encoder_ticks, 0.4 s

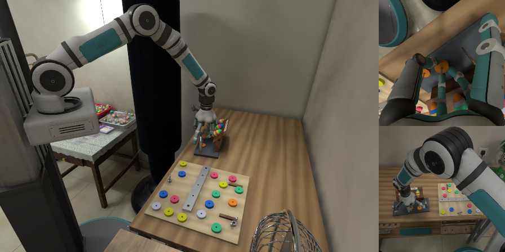R joints -3 56 85 0 39 43, 662 32 53, 0 0 -100, 77 -64 0, 26, tips 0 -21 147, 101 -33 139, 12 17 146, -12 17 146, -100 -33 139. Torso joints 744. Camera 169 -811 612, 38 80 -46, 90 -43 1
2013,2688,3012,2044,2490,2539,26,0,-21,147,101,-33,139,12,17,146,-12,17,146,-100,-33,139,744

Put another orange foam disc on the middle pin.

2013,2718,3001,2044,2468,2539,26,0,-22,147,100,-32,140,13,17,146,-13,17,146,-98,-32,140,744
